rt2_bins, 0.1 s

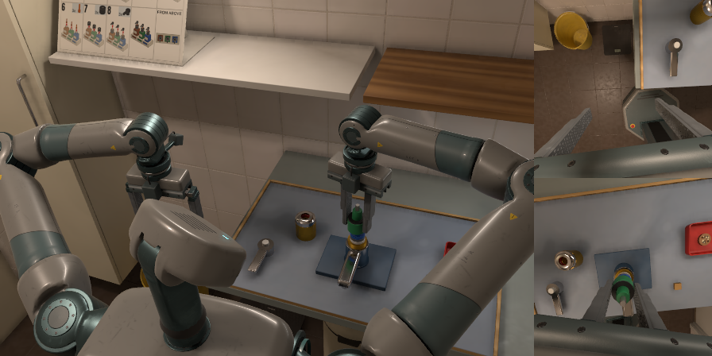R 530 -177 154, 0 1 -100, -35 -94 0, 41. L 401 227 175, 0 0 -100, 0 -100 0, 128. Camera -311 -288 965, 73 28 -62, 29 -95 -8

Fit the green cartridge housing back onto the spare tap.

0 128 128 128 128 128 128 193 128 128 128 128 128 128 0
